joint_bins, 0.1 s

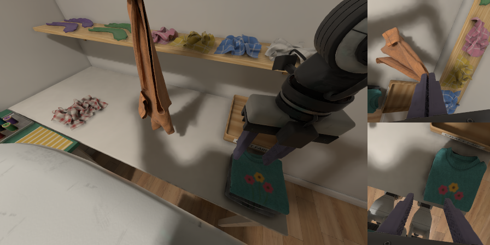R joints 100 27 -78 117 -74 100 -99, 335 -69 992, 0 0 -100, 20 -98 0, 61. L joints 154 51 -94 103 -67 106 -5, 391 255 1279, 54 2 -84, 72 52 47, 2. Torso joints 315. Base. Head 24 49. Camera 141 32 1281, 60 26 -76, 41 -91 0

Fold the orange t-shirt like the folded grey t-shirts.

128 128 128 128 128 128 128 121 128 127 127 127 129 128 135 0 128 128 128 128 128 128
